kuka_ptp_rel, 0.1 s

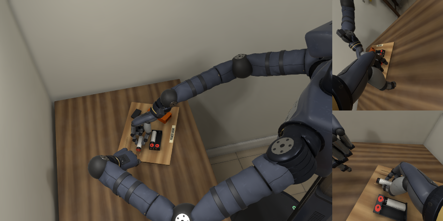R joints 65 -5 -85 51 67 -33 43, 604 210 40, -19 47 -86, 92 39 1, 4, tips 15 34 124, 15 61 126, 7 44 69, -10 40 61, -21 39 55. L joints 49 50 -42 66 102 -89 -111, 557 354 75, 25 -10 -96, 35 94 0, 41, tips 15 -8 125, 15 -85 125, 6 -44 74, -10 -40 66, -22 -39 60. Torso joints 749. Base. Camera 99 791 1192, 34 -53 -78, -85 -53 -1

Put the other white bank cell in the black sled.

R: PTP_REL {A1 0.24, A2 3.61, A3 -0.81, A4 6.99, A5 -6.04, A6 -0.33, A7 5.66}
R: GRIP(0.0)
R: SET_middle({middle_x 0.0, middle_y 0.1, middle_z -0.9})
R: SET_ring({ring_x 0.1, ring_y 0.9, ring_z -0.9})
R: SET_little({little_x -0.6, little_y 0.1, little_z -1.4})
L: PTP_REL {A1 -0.02, A2 0.03, A3 0.01, A4 0.09, A5 0.00, A6 0.02, A7 0.06}
L: GRIP(40.7)
